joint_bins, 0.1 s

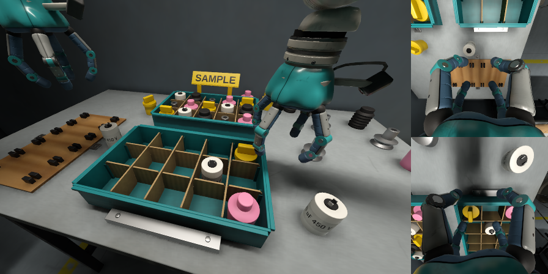R joints 77 30 -76 100 81 -85 -52, 401 -53 116, 0 0 -100, -72 69 0, 80, tips 0 -47 123, 47 0 123, 0 47 123, -47 0 123. L joints 69 85 -68 118 -85 82 -85, 391 362 198, 0 0 -100, -69 -72 -1, 56, tips 0 35 123, 35 0 123, 0 -35 123, -34 0 123. Torso joints 524. Base. Head 14 37. Camera 161 22 282, 78 20 -60, 25 -97 0

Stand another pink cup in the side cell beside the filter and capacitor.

125 142 130 130 129 129 116 164 128 128 128 128 128 128 128 128 128 128 128 128 128 128 128 128 128 128 128 113 128 128 128 128 128 128 128 128 128 128 128 128 128 128 128 128 128 128
